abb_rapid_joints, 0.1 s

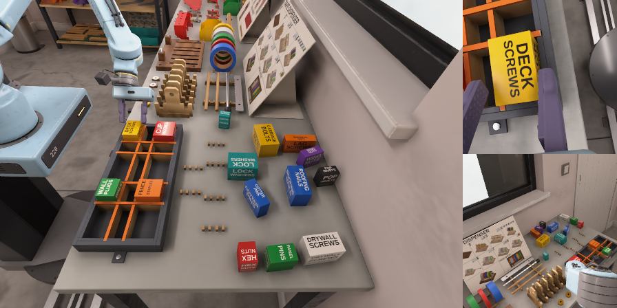R joints -74 57 -57 136 -2 32 -80, 363 34 72, 0 -73 -68, -100 0 0, 47. Torso joints 517. Base. Camera 630 -509 510, 5 69 -73, 100 -2 6
MoveAbsJ [-73.7,57.0,-56.7,136.3,-2.3,32.2,-79.6], vmax, fine, tool0;
g_MoveTo 47.1;
Set_torso [517.1];
Set_base [0.0,0.0,0.0];

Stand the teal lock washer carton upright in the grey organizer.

MoveAbsJ [-73.0,54.4,-58.6,135.1,-4.2,35.6,-80.7], vmax, fine, tool0;
g_MoveTo 67.1;
